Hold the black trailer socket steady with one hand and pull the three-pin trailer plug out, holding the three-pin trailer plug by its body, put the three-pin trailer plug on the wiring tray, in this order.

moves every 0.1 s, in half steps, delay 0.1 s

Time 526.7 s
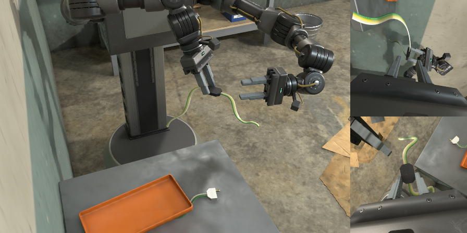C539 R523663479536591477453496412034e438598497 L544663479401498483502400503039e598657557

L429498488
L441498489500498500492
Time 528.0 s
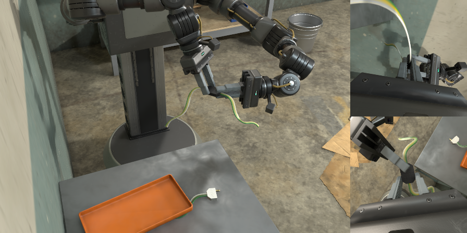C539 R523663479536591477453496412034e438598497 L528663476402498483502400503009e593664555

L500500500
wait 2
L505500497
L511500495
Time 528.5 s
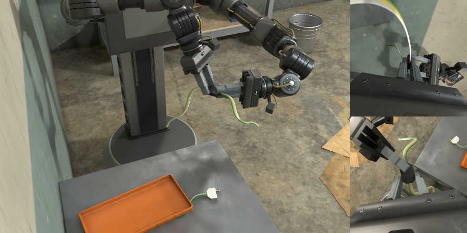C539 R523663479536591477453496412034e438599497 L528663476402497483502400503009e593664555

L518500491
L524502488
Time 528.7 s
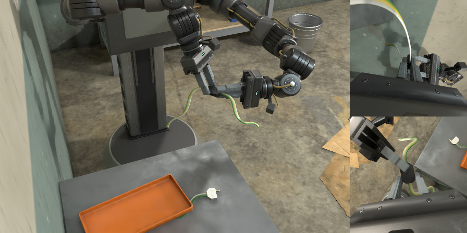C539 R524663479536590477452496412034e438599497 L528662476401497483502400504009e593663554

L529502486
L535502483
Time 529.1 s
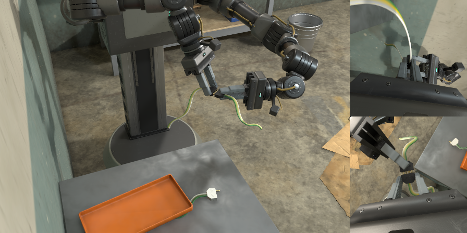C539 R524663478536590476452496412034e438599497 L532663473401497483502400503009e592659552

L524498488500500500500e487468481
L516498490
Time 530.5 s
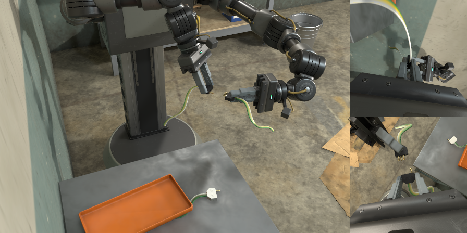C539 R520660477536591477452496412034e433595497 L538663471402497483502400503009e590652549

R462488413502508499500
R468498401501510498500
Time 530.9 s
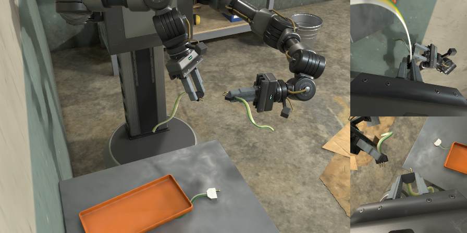C539 R512658460535591476447498415034e430596495 L538663471402498483502400503009e590652549

R478528402502510499500
R481542406500510500500
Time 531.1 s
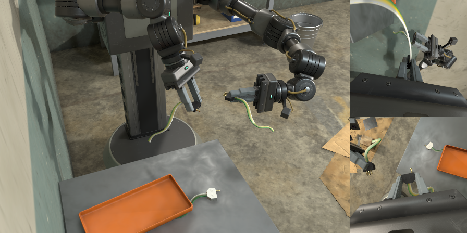C539 R510660449535591476444499417034e432599494 L538663471402498483502400503009e590652549

R488564423499508498500
R492582446499506498500
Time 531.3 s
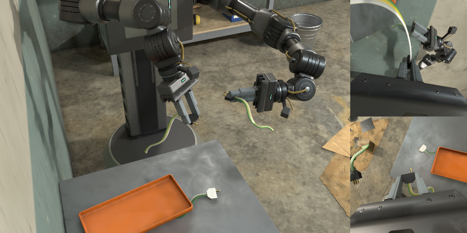C539 R508663442534591476442500418034e433602494 L538663471402498483502400503009e590652549

R495594472
R498592492
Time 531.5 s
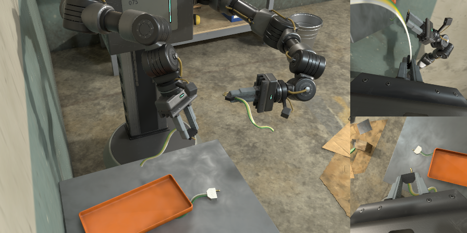C539 R507674435534591475440500420034e435610491 L538663471402498483502400503009e590652549

R500584500
R502576501
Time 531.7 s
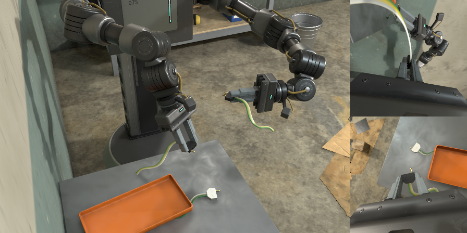C539 R507683435534591475440500420034e434616489 L538663471402498483502400503009e590652549

R501564502
R501556502
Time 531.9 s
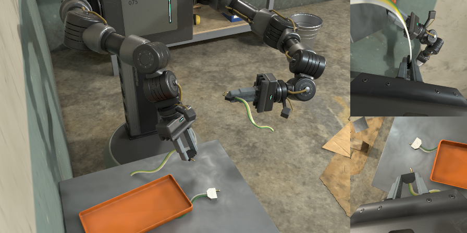C539 R507689435534591475440500420034e434618488 L538663471402498483502400503009e590652549

R500544500
R500534500
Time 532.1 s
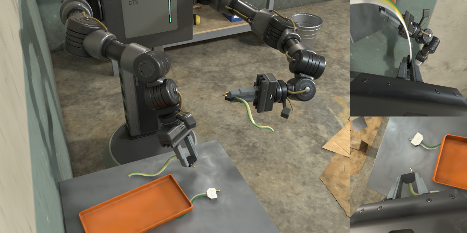C539 R507696435534591475440500420034e434623487 L538663471402498483502400503009e590652549

R498524501
R499514502
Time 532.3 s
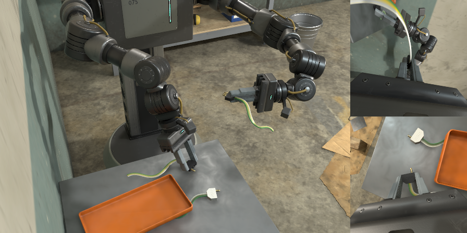C539 R507699435534591475440500420034e434625487 L538663471402498483502400503009e590652549

R501506502
hold
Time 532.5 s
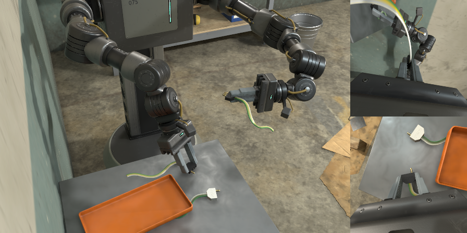C539 R507700435534591475440500420034e433625487 L538663471402497483502400503009e590652549

hold
hold
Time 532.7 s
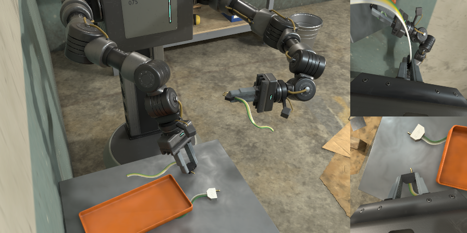C539 R507701435534591475440500420034e434625487 L538663471402497483502400503009e590652549

R498500501500500500510
R498500501500500500508
hold
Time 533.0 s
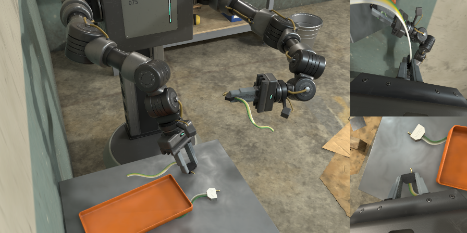C539 R507701435534591475440500420034e433625487 L538663471402497483502400503009e590652549

hold
R500488500
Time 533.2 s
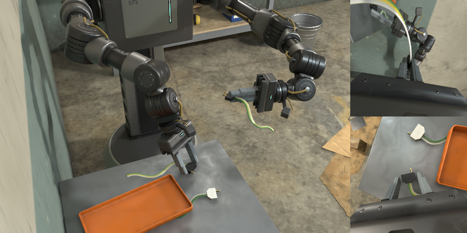C539 R507701435534591475440500420042e433625487 L538663471402497483502400503009e590652549

R500466500
R502440501500500500510
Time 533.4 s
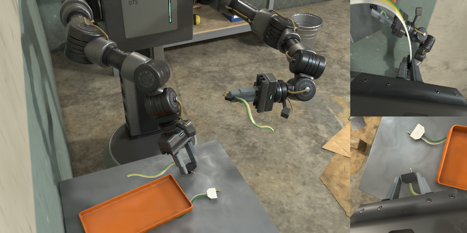C539 R507699435534591475440500420042e433623487 L538663471402497483502400503009e590652549

R504418507
R507406519498498499500
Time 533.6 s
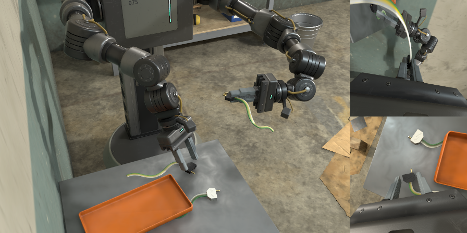C539 R507693435534591475440500420051e433619488 L538663471402497483502400503009e590652549

R513400532498494499500
R518402545498492499500
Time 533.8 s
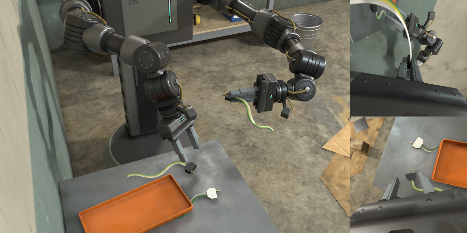C539 R508685436535590474441500420052e433616489 L538663471402497483502400503009e590652549

R526406557498492499500
R531414568495492497500
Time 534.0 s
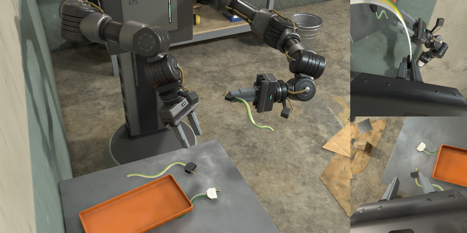C539 R510673442536590474443499418052e432606491 L538663471402497483502400503009e590652549

R533420572495492497500e498442525
R537428577497492497500
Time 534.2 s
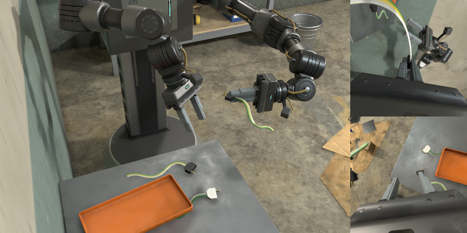C539 R514664449538589474446498416052e431601493 L538663471402497483502400503009e590652549

R542434582497490497500
R547446583498492499500
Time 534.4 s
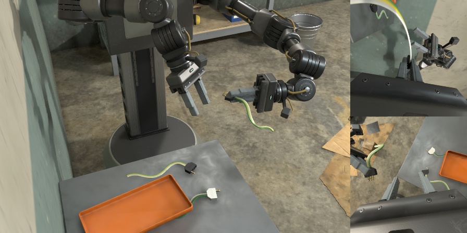C539 R518657457540588474448498415052e432596496 L538663471402498483502400503009e590652549

R550462580498494499500
R553482569498494499500
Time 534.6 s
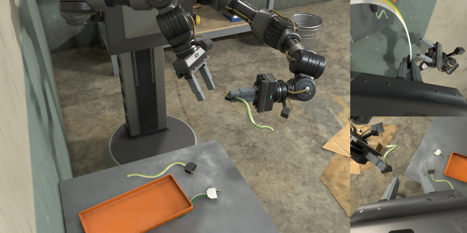C539 R522652465541587474450497413052e435593499 L538663471402498483502400503009e590652549

R551504551498494499500
R540520527
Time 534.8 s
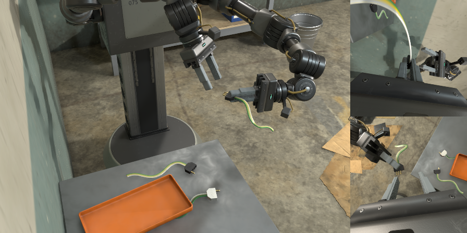C539 R528650472542587473452496412052e439592501 L538663471402497483502400503009e590652549

R529528509
R516522500
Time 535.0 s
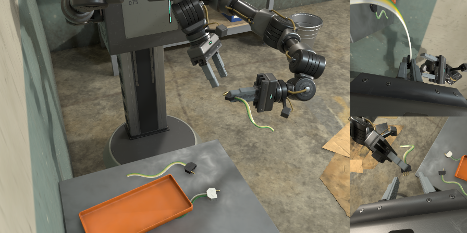C539 R532653474542587474453496412052e442594501 L538663471402497483502400503009e590652549

R506512498
hold
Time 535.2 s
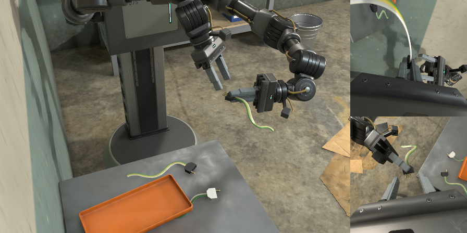C539 R533655474542587474453496412052e443595501 L538663471402497483502400503009e590652549

hold
hold
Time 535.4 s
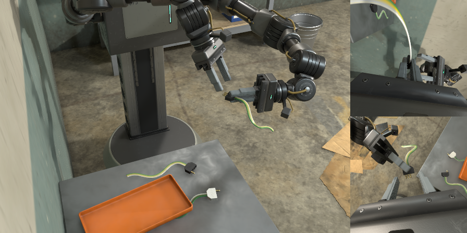C539 R533655474542587474453496412052e443595501 L538663471402497483502400503009e590652549

hold
R507512496
R513526493
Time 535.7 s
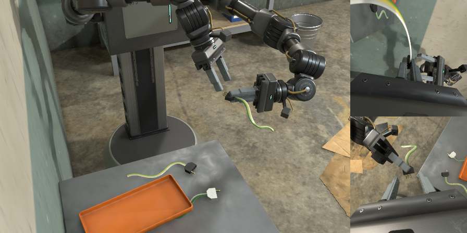C539 R533655474542587474453496412052e443595501 L538663471402497483502400503009e590652549

R516532492
R514530490
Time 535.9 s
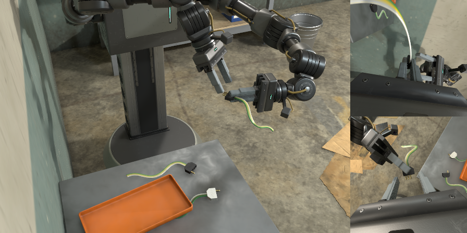C539 R535658473542587474453496412052e445598500 L538663471402498483502400503009e590652549

R511522493
R507514496
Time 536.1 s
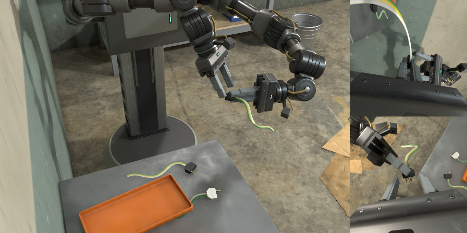C539 R536661472542587474453496412052e446599500 L538663471402497483502400503009e590652549

hold
R500504500
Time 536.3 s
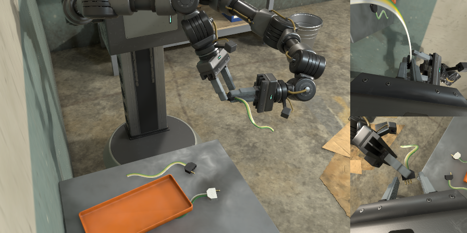C539 R537662472542587474453496412052e447600500 L538663471402497483502400503009e590652549

hold
R500500500500500500460
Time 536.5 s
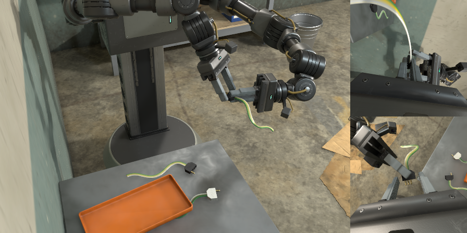C539 R537663472542587474453496412052e447600500 L538663471402497483502400503009e590652549

R500498500500500500460
R500498500500500500460
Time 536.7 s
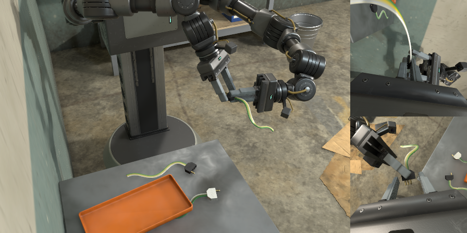C539 R537663472542587474453496412041e447600500 L538663471402497483502400503009e590652549

R498500501500500500465
hold
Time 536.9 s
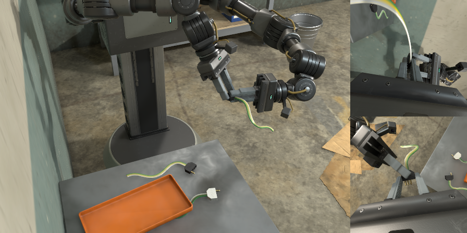C539 R537663472542587474453496412034e447600500 L538663471402497483502400503009e590652549

hold
hold
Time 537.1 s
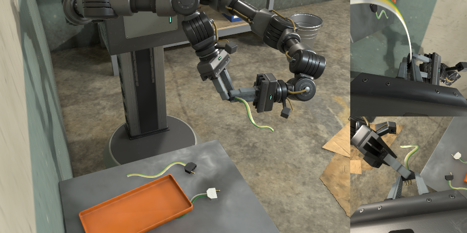C539 R537663472542587474453496412034e447600500 L538663471402498483502400503009e590652549

hold
L500500500500500500531
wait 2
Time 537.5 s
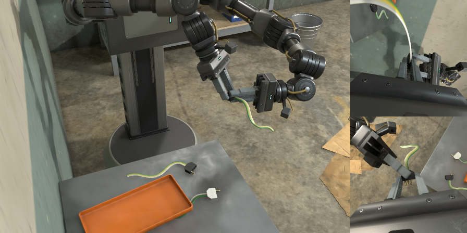C539 R537663472542587474453496412034e447600500 L537663471402498483502400503009e590652549

R501498502
hold
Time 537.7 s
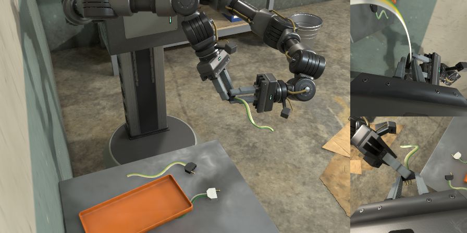C539 R537663472542587474453496412034e447600500 L538663471402498483502400503032e590652549

hold
L511500503
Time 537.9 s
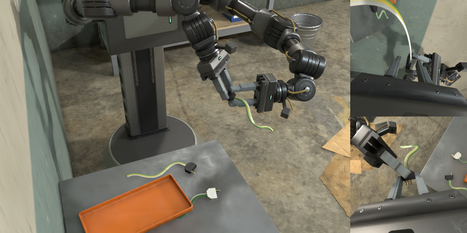C539 R537663472542587474453496412034e447600500 L538663471402498483502400503040e590652549

L531500506
R500500500 L552500509
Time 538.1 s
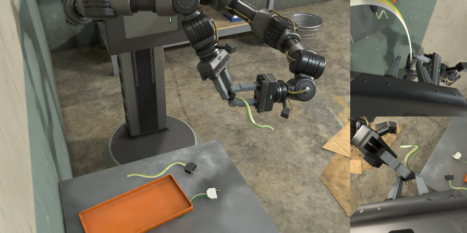C539 R537663472542587474453496412034e447600500 L538663471402498483502400503040e590652549

L567500511
R498500492497504497500 L570500513500500500530
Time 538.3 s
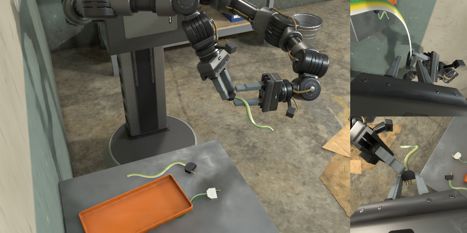C539 R537663472542587474453496412034e447600500 L545663472402498483502400503040e592648550

R497498480494510491500 L565502512
R493496465492518486500 L554502510
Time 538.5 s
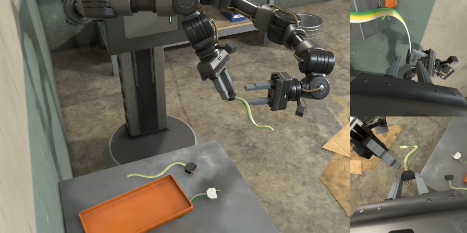C539 R537663471543586473452496412034e447600500 L550663473402498483502400503044e593647551

R489496451491526482500 L541500508
R483496443490532478500 L524500504
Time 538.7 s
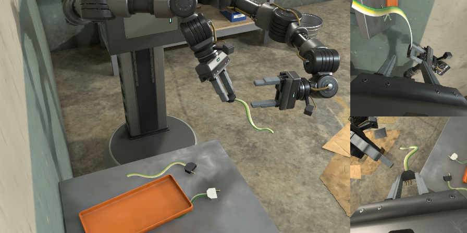C539 R536662468545584468447496415034e445601498 L556663474402498483502400503070e594646551

R477498438489536476500 L511500501
R471498437493538475500
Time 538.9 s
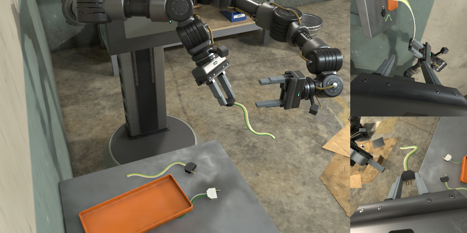C539 R534662461547578458435498424034e440604495 L560663474402498483502400503070e594645551

R467500436496540476500
R463500437500542477500
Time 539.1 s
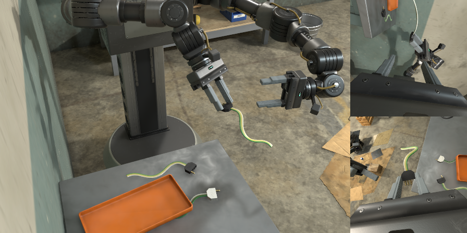C539 R531662454547573450425503433034e437606493 L560663474402498483502400503070e594645551

R457502441503542479500
R454502442506542482500
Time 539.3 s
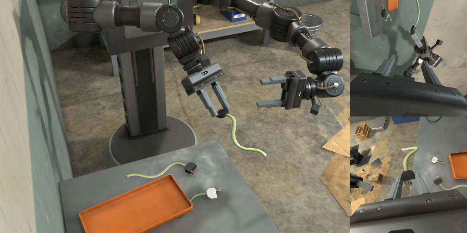C539 R528662449546570445419508442034e436607493 L560663474402498483502400503070e594645551

R450504443508544483500
R448504445509544485500
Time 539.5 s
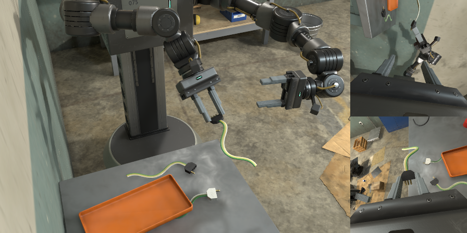C539 R523663442541568439411516458034e434609491 L560663474402498483502400503070e594645551

R447504448509544487500e502502499
R444506451510544489500
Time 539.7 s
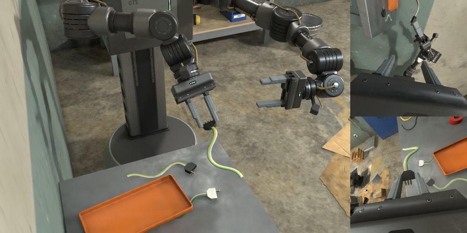C539 R519663438536568436407521469034e433610491 L560663474402498483502400503070e594645551

R442506451510546491500
R440506452509546494500
